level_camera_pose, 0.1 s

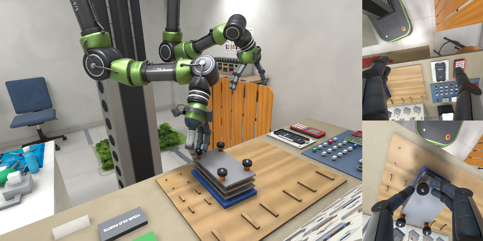R 30 324 559, 0 100 1, 49 -1 87, 32, tips 0 -25 145, 12 23 145, -12 24 146. L 273 208 889, 0 100 0, 97 0 26, 126, tips 0 75 145, 12 -74 147, -12 -74 147. Base. Camera 429, -2 37 93, 100 7 0
R508581390500600501549499587032t500500500i500500500m500500500 L568552472500600500597500526126t500500500i500500500m500500500 B500500500

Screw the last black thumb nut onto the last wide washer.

R507581390500600500493500600035t500499500i500503501m500502500
